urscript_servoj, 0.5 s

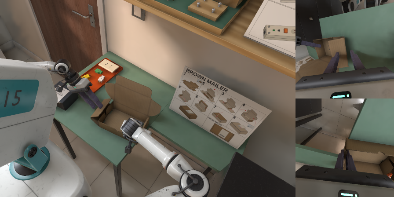R joints 97 35 -102 117 -114 73 -104, 485 -88 40, 42 9 -90, -21 98 0, 9. L joints 82 68 -84 110 -69 60 -132, 453 182 69, 13 -59 -80, -17 78 -61, 47. Torso joints 271. Base. Camera 68 -341 955, 53 31 -79, 60 -80 9
servoj([1.6868, 0.6022, -1.7770, 2.0445, -1.9880, 1.2728, -1.8162]) # right
rq_move(238) # right
servoj([1.4285, 1.1826, -1.4680, 1.9190, -1.2096, 1.0504, -2.3116]) # left
rq_move(161) # left
set_torso([0.271])
set_base([0.000, 0.000, 0.0000])

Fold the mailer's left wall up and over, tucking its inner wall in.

servoj([1.6724, 0.6012, -1.7887, 2.0415, -1.9998, 1.2604, -1.8170]) # right
rq_move(255) # right
servoj([1.5320, 0.9889, -1.5432, 1.9343, -1.3810, 1.0670, -2.0278]) # left
rq_move(167) # left
set_base([0.000, 0.000, 0.0001])
